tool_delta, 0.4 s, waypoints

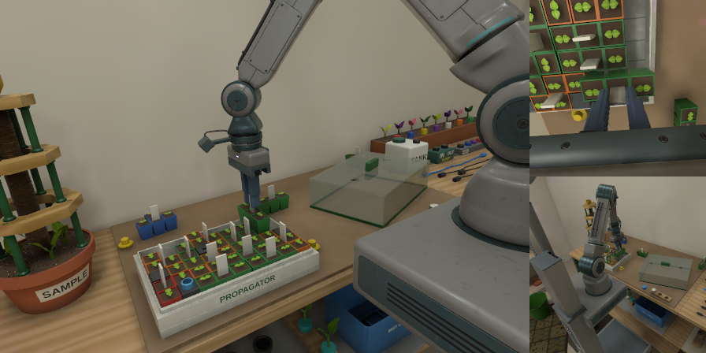R -50 299 685, 1 100 1, -49 -1 87, 19. Camera 1206, -2 34 94, 100 7 0

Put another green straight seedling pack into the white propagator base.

R501500534500500501498
